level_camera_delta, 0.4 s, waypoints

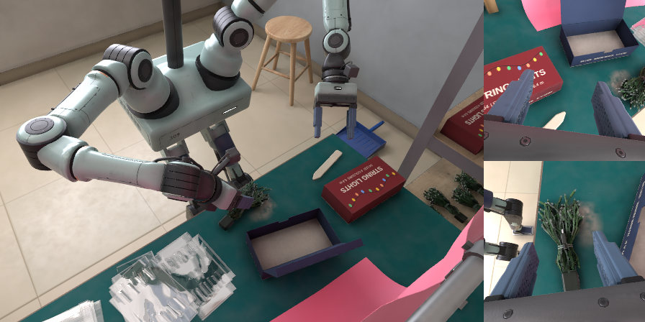R -11 690 495, 45 79 43, 75 -7 -65, 66. L 231 606 621, -5 60 -80, -100 0 6, 70. Camera 777, 0 75 66, 100 0 0

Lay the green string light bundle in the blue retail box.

R499566497500498500490 L500500500
